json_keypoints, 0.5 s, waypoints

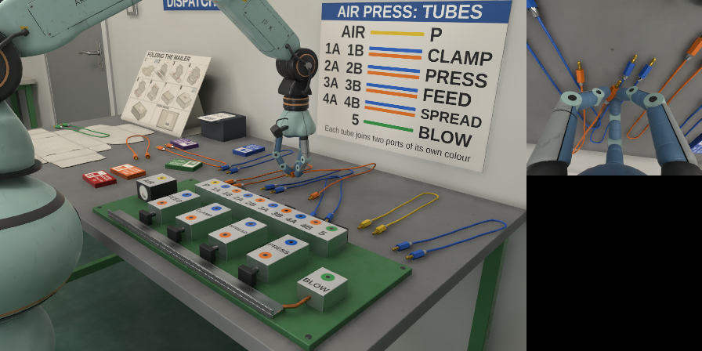R 535 -261 44, 0 0 -100, 48 88 0, 9, tips 0 -15 146, 9 7 145, -9 7 145. Base. Camera -382 -778 406, 78 52 -34, 55 -83 0
{"arm": {"points": [534.7, -260.1, 163.8, 527.8, -273.5, 43.9, 541.7, -247.6, 43.8], "thumb": [0.0, -15.0, 146.3], "index": [9.4, 6.8, 144.7], "middle": [-9.1, 6.9, 144.6]}, "base": [0.0, 0.0, 0.000]}

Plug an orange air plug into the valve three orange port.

{"arm": {"points": [518.3, -131.0, 292.0, 510.9, -138.2, 172.0, 525.5, -124.5, 172.0], "thumb": [0.0, -10.3, 144.6], "index": [7.2, 3.7, 143.2], "middle": [-6.9, 3.7, 143.1]}, "base": [-0.1, 0.2, 0.000]}
